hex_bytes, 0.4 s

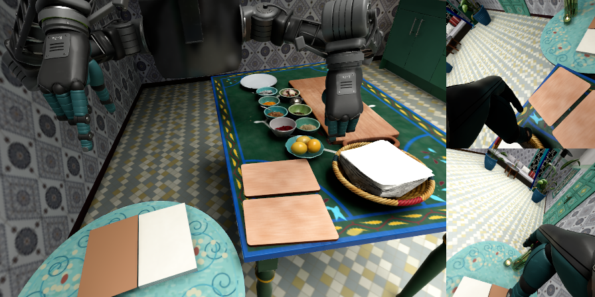R -225 193 339, 0 100 0, 6 0 -100, 72, tips 15 -12 123, 15 106 124, 6 44 74, -10 40 66. L 213 324 450, 12 95 27, 13 -29 95, 20, tips 15 -21 125, 15 -68 126, 6 -43 74, -10 -40 66. Camera 636, -6 62 79, 100 9 0

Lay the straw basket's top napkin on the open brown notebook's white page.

80080080080080080040F8008008008008008008008008008008008005956649255C571499AF258007AF80180280A80280180180D800800800
